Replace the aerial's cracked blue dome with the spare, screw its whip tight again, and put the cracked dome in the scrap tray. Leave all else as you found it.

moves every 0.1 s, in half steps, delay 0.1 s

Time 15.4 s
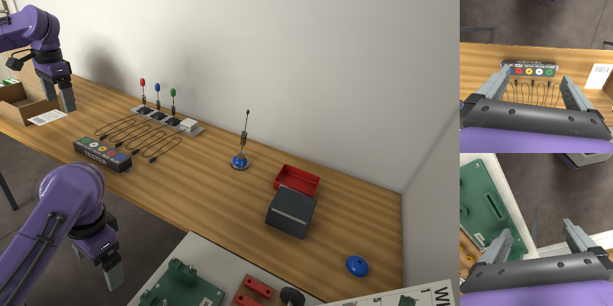C535 R448629327500600500419500559094e419608255 L383597435500600500419500559094e310572405

hold
R500496500 L500496500
R500486500e500486500 L500486500e500486500
R500472500e500472500 L500472500e500472500
R500454500e500454500 L500456500e500454500
R498440500e501446502 L498440500e505450497
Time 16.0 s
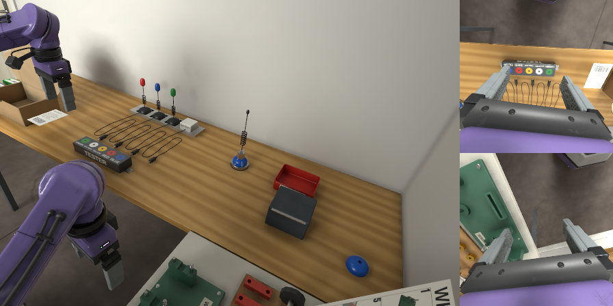C535 R448628327500600500419500559094e419607255 L383595435500600500419500559094e311571405

R500428500e503444505 L500430500e514452491
R500432500e503442505 L500430500e510448494
R500432500e503440503 L500432500e510446494
R500440500e500440500 L500440500e500440500
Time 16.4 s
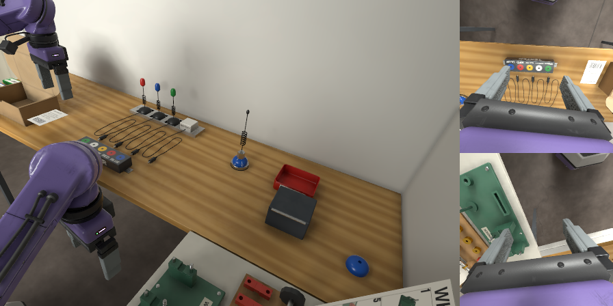C535 R448618326500600500419500559094e420598256 L383585435500600500419500559094e312563404

R498440501e500438500 L500442500e500440500
R498440501e500440500 L500440500e502442500
R500440500e500440500 L500438500e500440500
R500438500e500440500 L500438500e500440498
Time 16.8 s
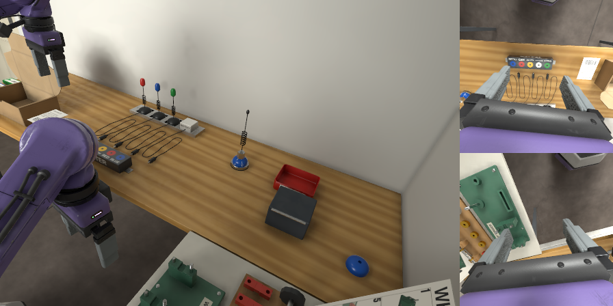C535 R448609327500600500419500559094e420589256 L383576435500600500419500559094e312554404

R500438500e500440500 L500440500e500440500
R500440500e500438500 L500440500e500440500
R500440500e500438500 L500440500e498438501
R500444500e499438498 L500444500e493434504
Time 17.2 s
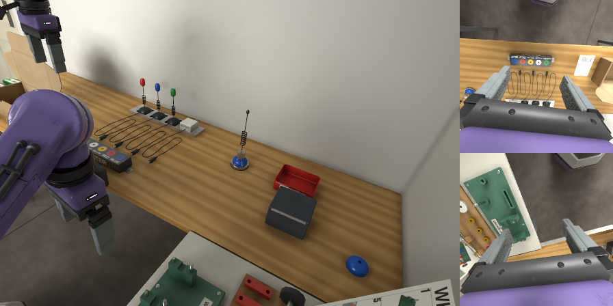C535 R448599327500600500419500559094e420580256 L383567435500600500419500559094e312545404

R498454500e495440495 L498454500e486430509
R498468500e495456495 L498468501e488446507
L498482501
hold
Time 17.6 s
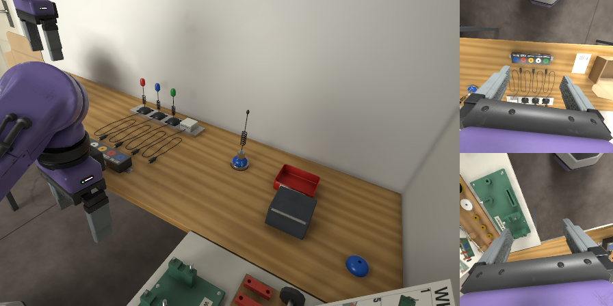C535 R448592327500600500419500559094e419571255 L383559435500600500419500559094e311535405

hold
hold
hold
hold
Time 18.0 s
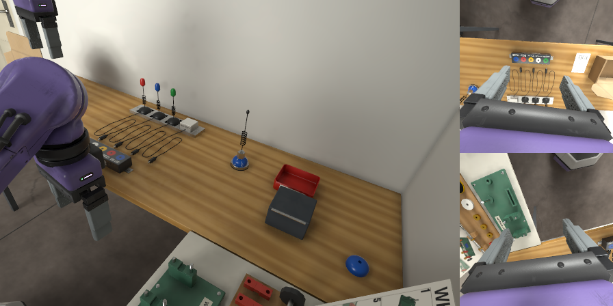C535 R448591326500600500419500559094e419570255 L383558435500600500419500559094e310533405

B502500499
B508500495
B517500488
B526500481
B535499475
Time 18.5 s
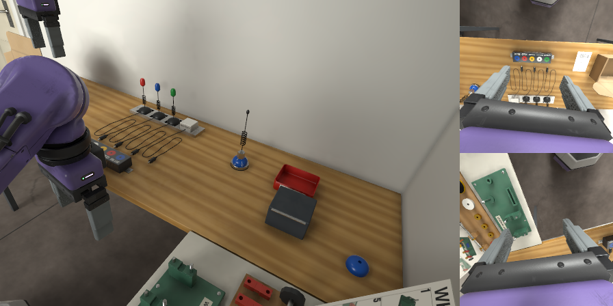C535 R449591327500600500420500560094e420570256 L386558436500600500420500560094e313533407

L505504503 B543499469
L504502501 B550498464
B557498461
R502500498 B562497457
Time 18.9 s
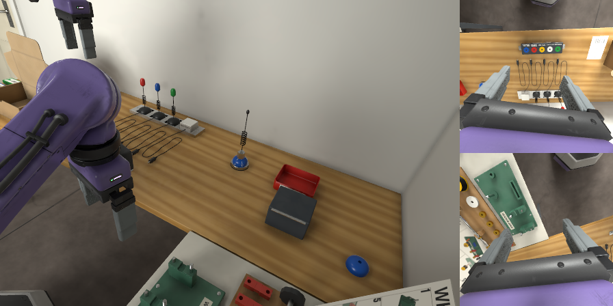C535 R460591328500600500425500566094e425570259 L406558442500600500425500567094e331534419

B567497454
B570497451
L502500498 B573497451
B574496449
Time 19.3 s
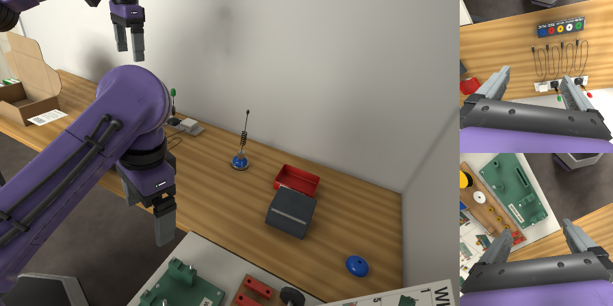C535 R477591327500600500435500576094e433569264 L439558448500600500435500576094e362534435

B574496448
B572496450
B569497453
L498498498 B565497456
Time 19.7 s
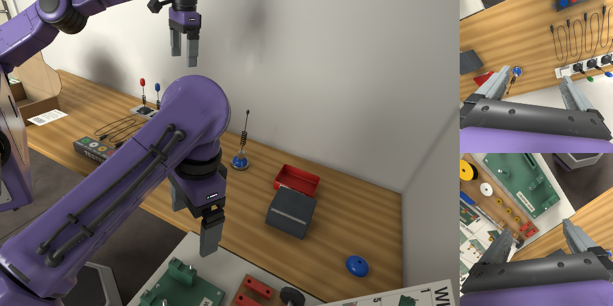C535 R496591324500600500447500585094e442569268 L476559449500600500447500585094e398534448

B561497459
B555498462
B548498467
R498500501 B541499472
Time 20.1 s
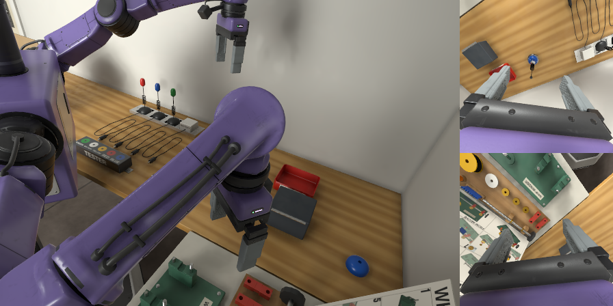C535 R511591320500600500458500591094e451569271 L507559446500600500458500591094e429534454

B533499477
B524499484
L494498502 B514499490
R496498501 B506499497
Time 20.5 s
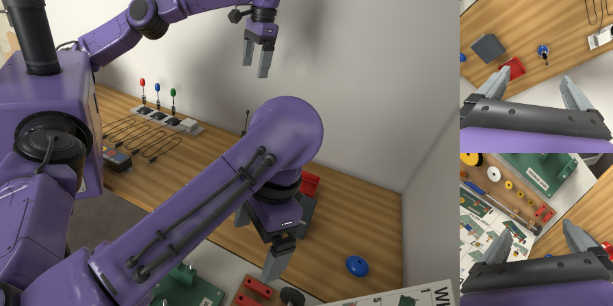C535 R520591316500600500464500593094e456570272 L525559442500600500464500593094e447534456

hold
hold
hold
R502500499
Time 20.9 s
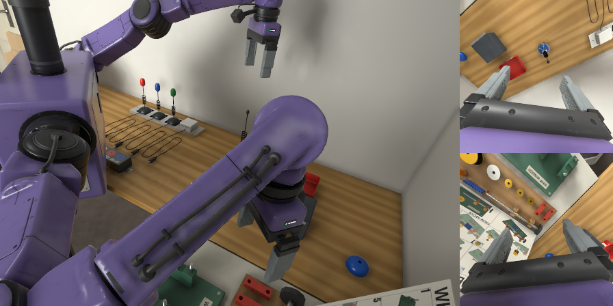C535 R520591317500600500464500593094e458570272 L525558443500600500464500593094e448533457

hold
hold
hold
hold
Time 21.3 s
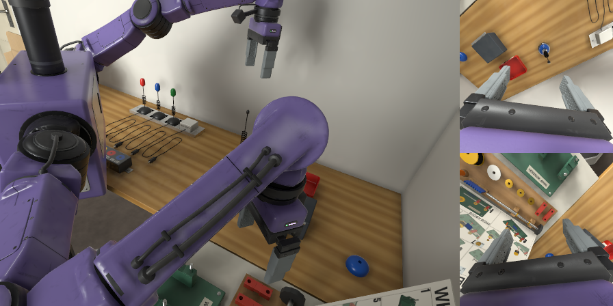C535 R520591316500600500465500594094e458570272 L526558442500600500465500594094e448533457

hold
R505510513500488500500 L502504506500514500460
R508520529499476503500 L502506512500530500460
R514536552498454505500 L506512523500554500460
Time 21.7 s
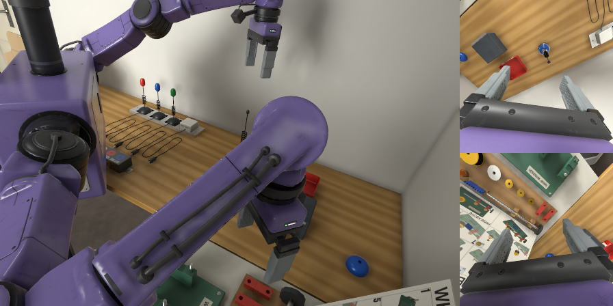C535 R520591316500600500464500593094e458570272 L526558442500600500466500594082e448533457

R520550574496436508500 L509518531500576500476
R524560591494420508500 L513524536500592500500
R526566601492412507500e583524547 L512526538500604500500e503506520
R523566604490406508500e585524552 L511528536500610500500e506516534
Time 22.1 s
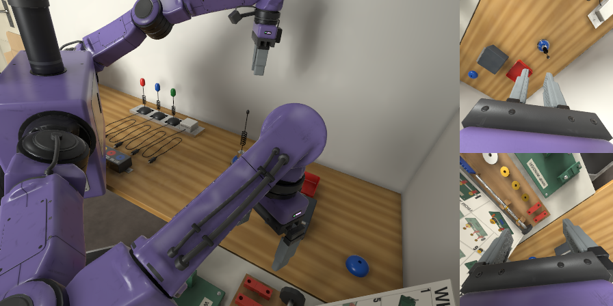C535 R523598326497600498439500579094e466573275 L527561446500600500499500600030e449534460

R523564605489404506500 L509526537500614500500e507518538
R521564605487404507500 L508526533500614500500e509520542
R521562605487404505500 L508526533500614500500e507520536
R518560604484404504500 L506528530500614500500
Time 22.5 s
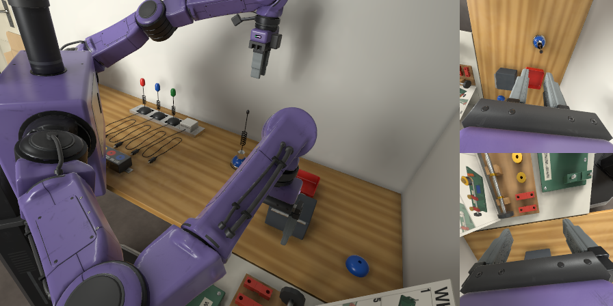C535 R527608342496599490408500540094e479576284 L528565451500600500555500584030e450537465

R517558602485406499500 L506528528500616500500
R516554603484406497500 L504526524500616500500
R514552603483406495500 L504526522500616500500
R512550604483404493500 L503526520499614498500
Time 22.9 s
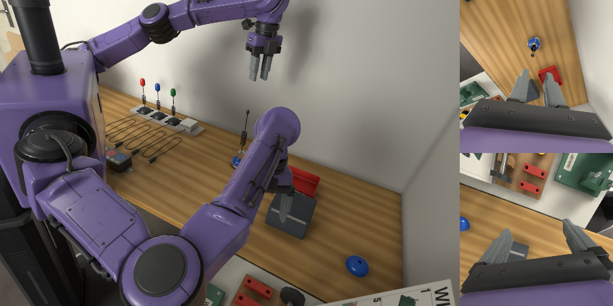C535 R530617357502598481400500491094e490578295 L529569456500600500593500537030e451540470

R512548604482404492500 L502528518499614498500e506526534
R510546605483404489500 L502528516500616500500e505530532
R508544605485406486500 L500528513500616500500e506532530
R506540606488406483500 L500528511500616500500e506532528
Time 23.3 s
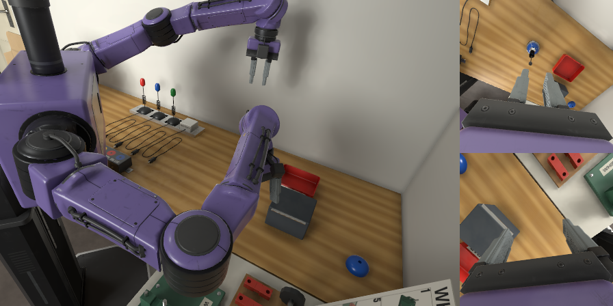C535 R532625373516596476418499443094e497579307 L530573459500600500597500478030e451543475

R502538607489406483500 L498528507500614500500e504532528
R501536608491406480500 L498526507500614500500e502534525
R497534610492406477500 L498526505500614500500e502536525
R493532611496406476500 L496528501499614498500
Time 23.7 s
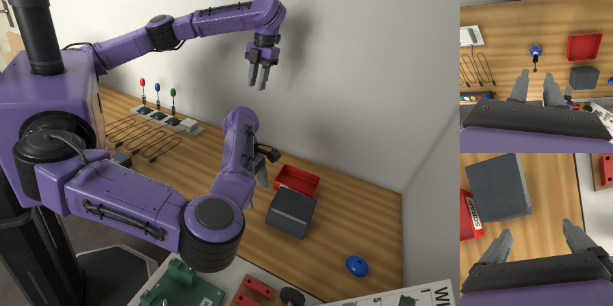C535 R533632391537591483461499408094e501582318 L530578460500600500561500421030e452549480

R489530610499406475500 L496528499499616498500
R487526611501406474500 L494528496500616500500
R483524612506406475500 L494526494500616500500
R479520614508406474500 L491526493500614500500e507544514
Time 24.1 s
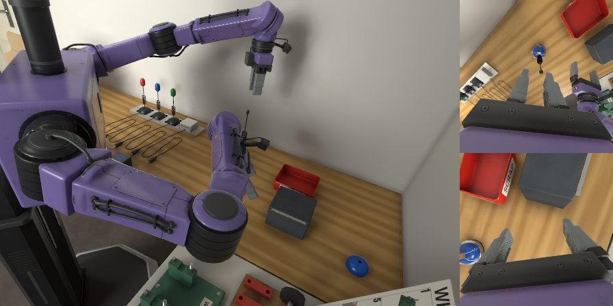C535 R532636406551586501503499400094e502584322 L529582460500600500512500401030e453553483

R475518613512406474500 L490526491500614500500e504538516
R468516613517406475500 L490528489500614500500e505538513
R464514613519408476500 L491528486500612500500
R460510608522410479500 L490526484500610500500
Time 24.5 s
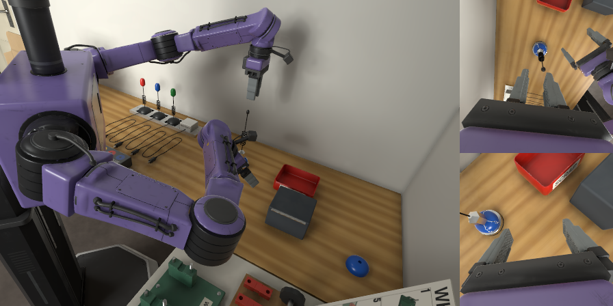C535 R528639424554578531551499414094e502589323 L528586459500600500453500412030e453559485

R459506600523416481500e487540494 L489524483500602500500
R466502582522430486500 L490520484500586500500
R474500563518446491500 L492516488500566500500
R482498538513466495500 L493510492500542500500
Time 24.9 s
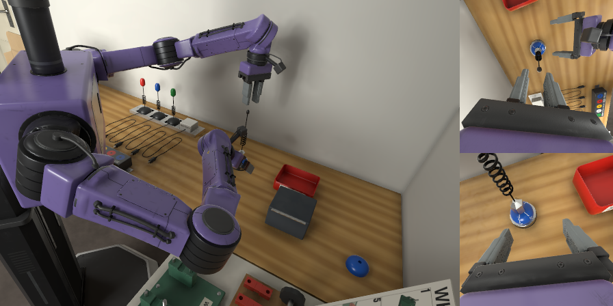C535 R522641439541569560583499444094e500595323 L526590456500600500414500450030e454565487

hold
hold
hold
L500500500
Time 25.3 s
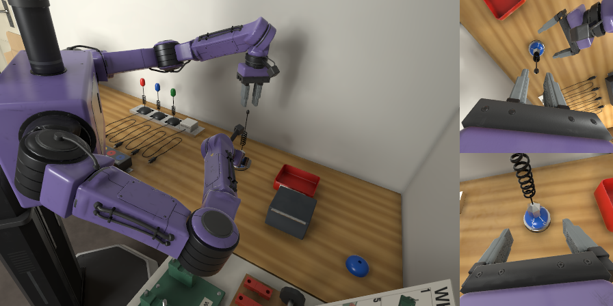C535 R520641444533565569590500457094e500596323 L525591455500600500406500466030e454567487

hold
R503504503 L500504500
R509520520 L500522500
R519538542 L500544500
R527554558 L501560502e499548509
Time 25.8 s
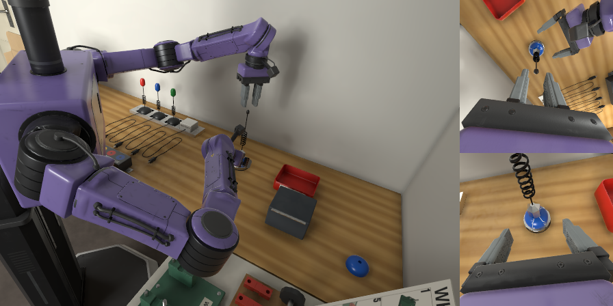C535 R521641445533564569590500457094e500597323 L525592455500600500406500466030e454567487

R532560565 L501566502e501552508
R527552558e497524550 L501558502e499548504
R520540544e496522548 L500546500
R511524526
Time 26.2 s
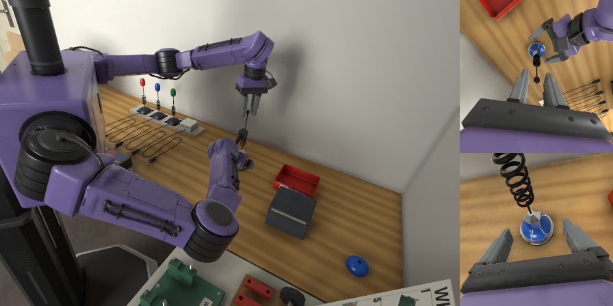C535 R525650455532564569591500458094e500602335 L526602456500600500406500466030e454576488

hold
L500504500
hold
hold
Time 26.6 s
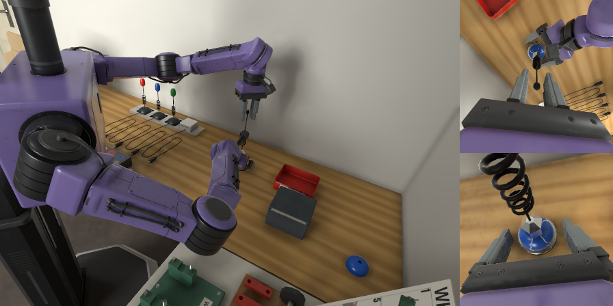C535 R526653457533564569590500457094e500603337 L526605456500600500406500466030e454577488

R500500500500500500460 L500500500500500500470
R500500500500500500460
R500500500500500500460
R500500500500500500490
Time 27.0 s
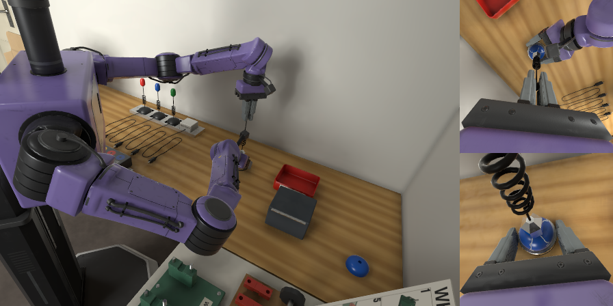C535 R526653457533564569590500457071e500603337 L526605456500600500406500466010e454578488

R500500500500500500490 L500500500500492500500
R500500500500500500490 L500500500500452500500
L500500500500404500500
L500500500500366500500e492460513
L500500500500346500500
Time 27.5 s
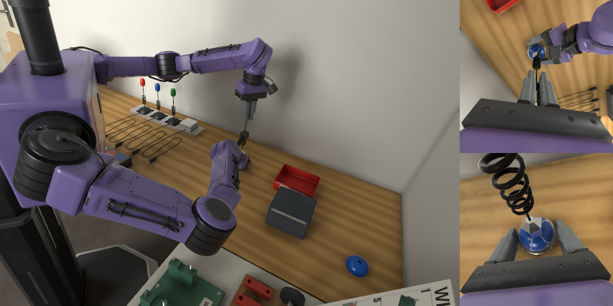C535 R526653457532564569591500458071e500603337 L526605456500600500419500442010e453574490

L500500500500338500500e494458508
L500500500500336500500
L501500502500334500500e495458504
L501500502500334500500
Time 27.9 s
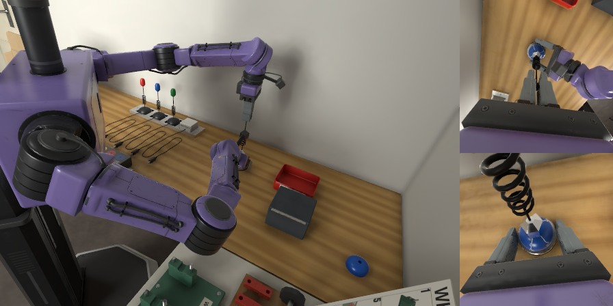C535 R526653457533564569590500457071e499603337 L526605455500600500479500402010e452569491

L501500502500334500500e494456500
L501500502500334500500
L501500502500334500500e491458499
L501500502501334502500
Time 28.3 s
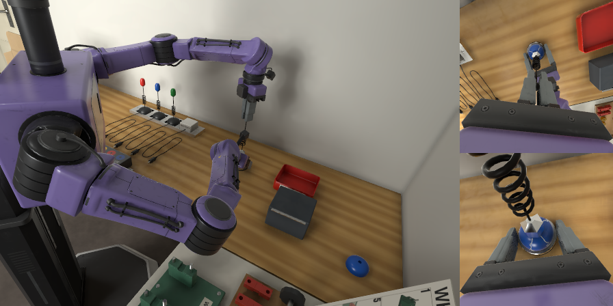C535 R526653457533564569590500457071e500603337 L526605455500600500561499421010e451562492

L501500502501334502500e495460491
L500500500501336502500
L500500500500336500500e492460490
L500500500500336500500
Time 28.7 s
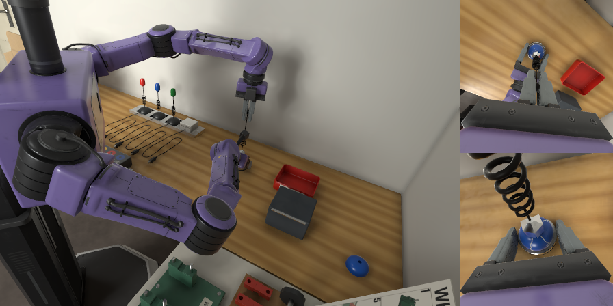C535 R526653457533564569590500457071e499603337 L526605455500600500600500507010e449554490

L501500502500334500500e492458484
L501500502500334500500
L501500502501334502500e490458478
L501500502501334502500
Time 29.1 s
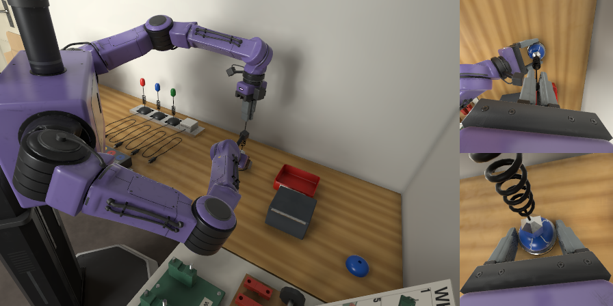C535 R526653457533564569590500457071e500603337 L526605455500600500567500574010e448549488

L501500502501334502500e492460473
L501500502500334500500
L500500500500334500500e492462471
L500500500500334500500
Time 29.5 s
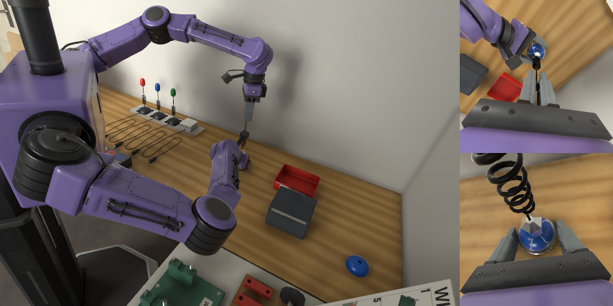C535 R526653457533564569590500457071e500603337 L526605455500600500486500599010e447542484

L500500500502334499500e494466466
L501500502502334499500
L501500502500334500500
L501500502500334500500e495468457
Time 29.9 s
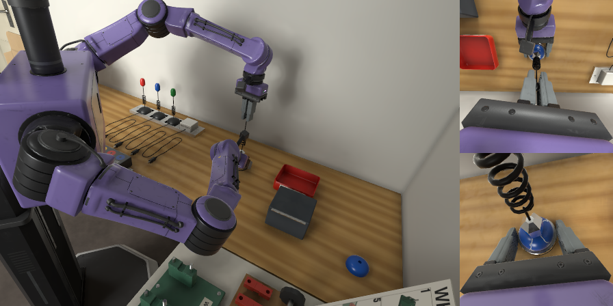C535 R526653457533564569590500457071e499603337 L526605455500600500415500552010e446537479

L501500502500336500500
L501500502501344502500
L501500502500384500500
L501500502502430499500
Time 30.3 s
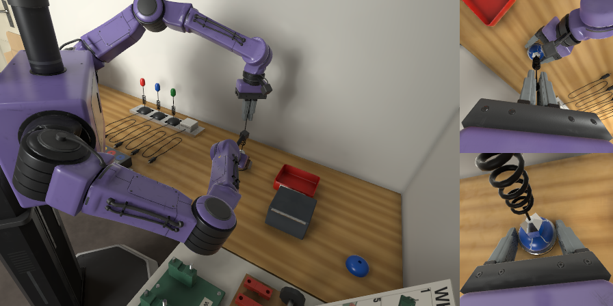C535 R526653457533564569590500457071e499602337 L526605455500600499405500469010e445532472

hold
hold
hold
hold
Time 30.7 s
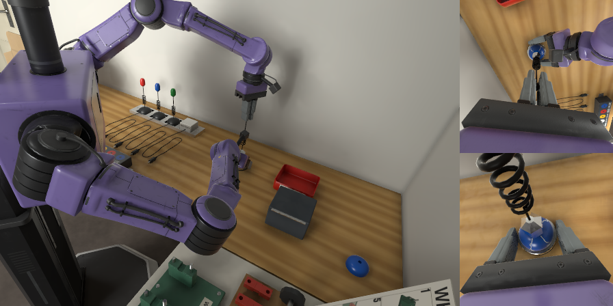C535 R526653457533564569590500457071e500602337 L526605455500600500418500442010e445531469

L500500500500548500510
L500500500500598500509
L500500500500638500500
L500500500500656500500e505526545
